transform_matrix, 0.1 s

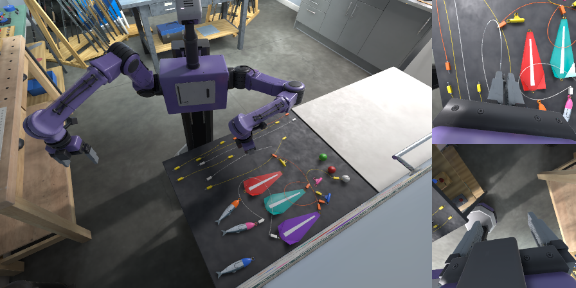R 488 -468 273, 0 0 -100, 0 -100 0, 94. L 452 224 152, -3 35 -94, 100 8 -1, 11. Base. Camera 957 -20 934, -58 9 -81, 14 99 1
right matrix: 1.000 0.000 0.001 0.488 0.000 -1.000 -0.002 -0.468 0.001 0.002 -1.000 0.273; gripper: 0.094
left matrix: -0.069 0.997 -0.034 0.452 0.935 0.076 0.347 0.224 0.349 -0.007 -0.937 0.152; gripper: 0.011
base: 0.000 0.000 0.000

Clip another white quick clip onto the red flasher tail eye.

right matrix: 1.000 0.000 0.000 0.488 0.000 -1.000 0.000 -0.468 0.000 0.000 -1.000 0.273
left matrix: -0.006 1.000 -0.002 0.528 0.941 0.006 0.340 0.183 0.340 0.000 -0.941 0.141; gripper: 0.000
